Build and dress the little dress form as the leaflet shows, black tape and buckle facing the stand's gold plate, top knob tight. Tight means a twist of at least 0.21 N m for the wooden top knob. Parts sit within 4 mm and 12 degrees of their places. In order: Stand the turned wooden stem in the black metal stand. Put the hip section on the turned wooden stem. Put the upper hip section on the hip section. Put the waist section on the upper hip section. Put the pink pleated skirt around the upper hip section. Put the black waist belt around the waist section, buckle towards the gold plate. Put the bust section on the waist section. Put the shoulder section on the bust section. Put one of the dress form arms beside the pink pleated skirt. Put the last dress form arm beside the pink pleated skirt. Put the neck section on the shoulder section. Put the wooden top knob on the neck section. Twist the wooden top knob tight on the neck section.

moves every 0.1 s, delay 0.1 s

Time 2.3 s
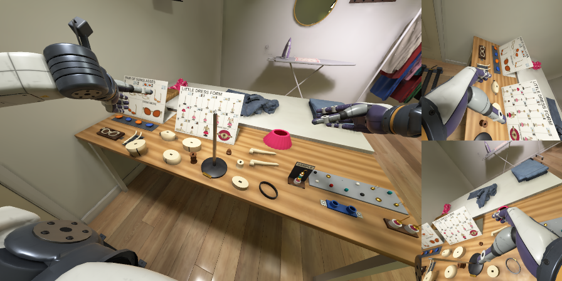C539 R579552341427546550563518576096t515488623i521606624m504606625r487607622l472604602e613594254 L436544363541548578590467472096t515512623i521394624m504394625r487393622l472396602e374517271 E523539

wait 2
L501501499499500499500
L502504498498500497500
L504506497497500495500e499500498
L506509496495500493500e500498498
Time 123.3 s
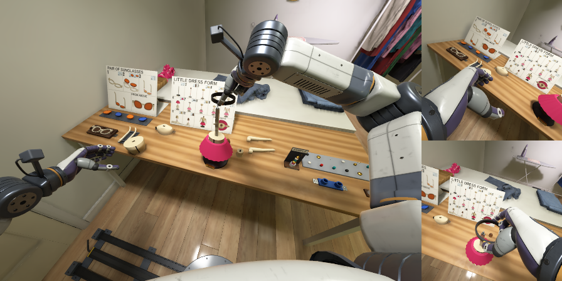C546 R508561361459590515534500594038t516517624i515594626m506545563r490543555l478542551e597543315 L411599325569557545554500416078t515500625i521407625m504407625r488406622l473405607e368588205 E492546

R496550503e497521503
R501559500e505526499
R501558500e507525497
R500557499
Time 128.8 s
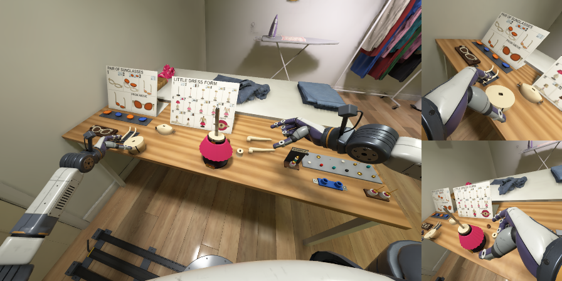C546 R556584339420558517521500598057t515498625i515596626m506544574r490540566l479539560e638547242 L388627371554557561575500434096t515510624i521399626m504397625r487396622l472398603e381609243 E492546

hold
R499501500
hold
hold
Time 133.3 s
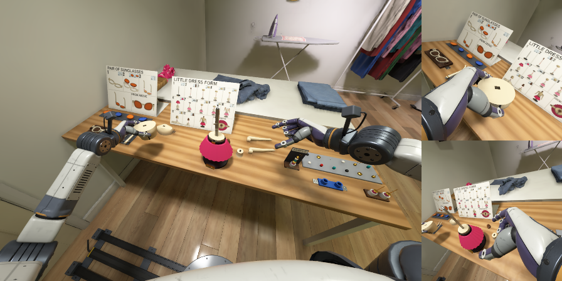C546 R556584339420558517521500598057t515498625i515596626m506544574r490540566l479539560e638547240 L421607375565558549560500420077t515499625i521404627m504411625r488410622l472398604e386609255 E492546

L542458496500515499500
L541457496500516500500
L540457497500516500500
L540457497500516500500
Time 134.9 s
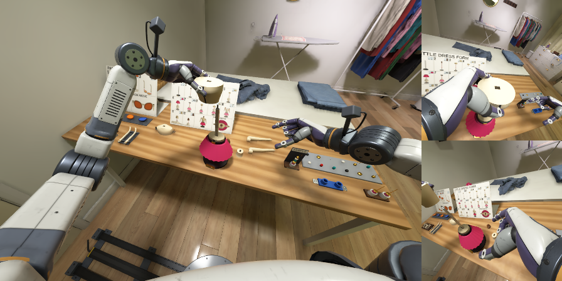C546 R556584339420558517521500598057t515498625i515596626m506544574r490540566l479539560e638547240 L496552366579558482478500402077t515499625i521404627m504411625r488410622l472398604e414581301 E492546

L508508499
L501502500
hold
hold
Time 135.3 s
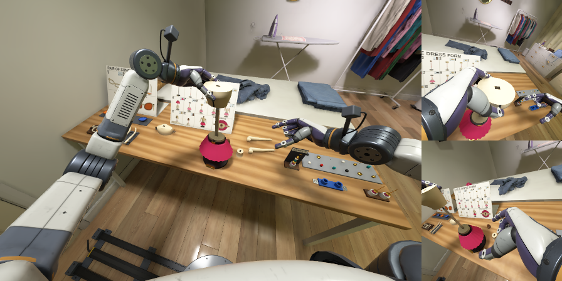C546 R556584339420558517520500598057t515498625i515596626m506544574r490540566l479539560e638547240 L502556365579558479475500403077t515499625i521404627m504411625r488410622l472398604e417582302 E492546

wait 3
L500499499500499499500
L501499499500499498500
L501505499
L500512499e496507496
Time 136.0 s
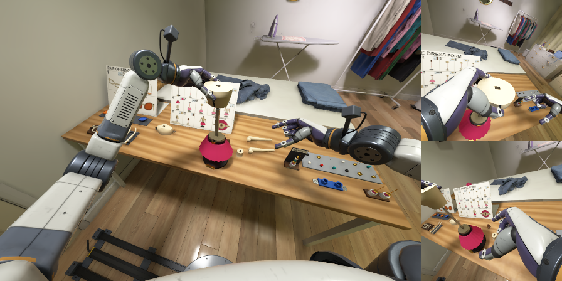C546 R556584339420558517521500598057t515498625i515596626m506544574r490540566l479539560e638547240 L502556365580557480476500403077t515499625i521404627m504411625r488410622l472398604e417583302 E492546

L500516500
L499514500
L500508500
hold
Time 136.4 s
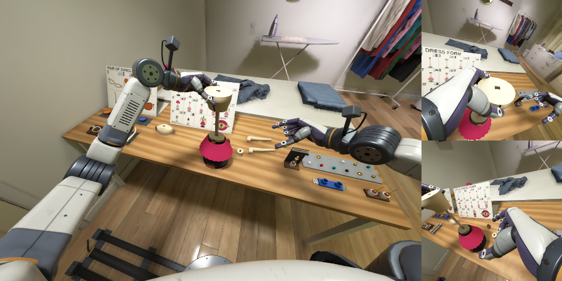C546 R556584339420558517521500598057t515498625i515596626m506544574r490540566l479539560e638547240 L502561365580557480476500403077t515499625i521404627m504411625r488410622l472398604e416586300 E492546

hold
hold
hold
L500523500
L500545500
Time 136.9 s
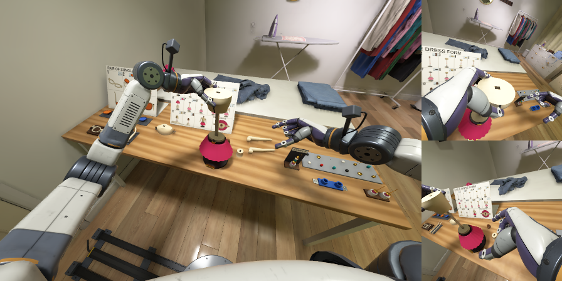C546 R556584339420558517521500598057t515498625i515596626m506544574r490540566l479539560e638547240 L502562365580557480476500403077t515499625i521404627m504411625r488410622l472398604e416586300 E492546

L500559500
L500554501
L500548500
L500541500
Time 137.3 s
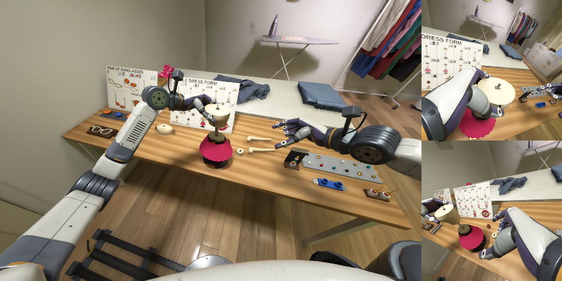C546 R556584339420558517521500598057t515498625i515596626m506544574r490540566l479539560e638547240 L502581365580557480476500403077t515499625i521404627m504411625r488410622l472398604e415598293 E492546

L500532500
L500524500
L499513500
hold
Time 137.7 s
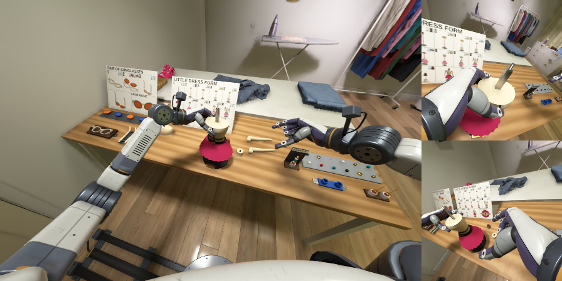C546 R556584339420558517521500598057t515498625i515596626m506544574r490540566l479539560e638547240 L502595365580557480476500403077t515499625i521404627m504411625r488410622l472398604e415604288 E492546

hold
Lt499473499i499510502m501513499
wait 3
Lt500479500i499507501m501509499
Lt500493501i500502501m500503500
Lt500501500i500499500m500499500r500499500l500499500
L500500499t500502500i500499500m500496500r500496500
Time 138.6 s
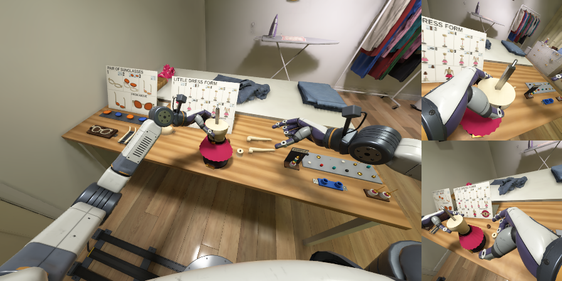C546 R556584339420558517521500598057t515498625i515596626m506544574r490540566l479539560e638547240 L502596365580557480476500403079t514501625i521403627m504412626r488410622l472398604e415605288 E492546

Lt500504500m500494500r500494500
Lt500506500i500495499m500486500r500490500l500498499
Li500493498m500489500r500491500
Li500492497l500499500
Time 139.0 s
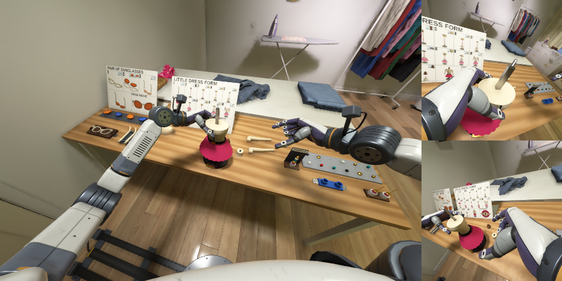C546 R556584339420558517521500598057t515498625i515596626m506544574r490540566l479539560e638547240 L502596365580557480476500403089t514506625i521401626m504404626r488403622l472398604e415605288 E492546

L499498500i500495498l500501501
L492489502i500498499
L484479504i501500500
L476468506i500499500
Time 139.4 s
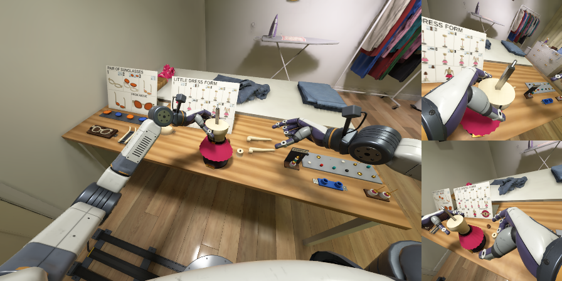C546 R556584339420558517521500598057t515498625i515596626m506544574r490540566l479539560e638547240 L501595365580557480476500403096t515508624i521398625m504397626r487397622l472398604e415604288 E492546

L474464507i500499500
L481474505
hold
hold
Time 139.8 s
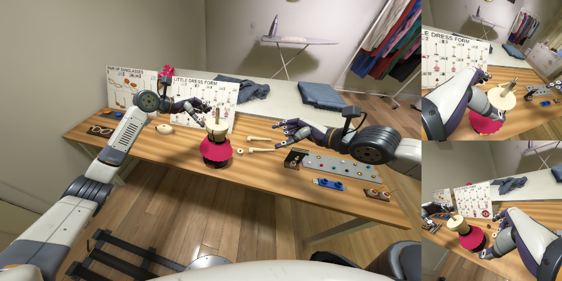C546 R556584339420558517521500598057t515498625i515596626m506544574r490540566l479539560e638547240 L492582367580557480476500403096t515508624i521398625m504397626r487397622l472399604e411598291 E492546

hold
hold
hold
B502505495
B507515485
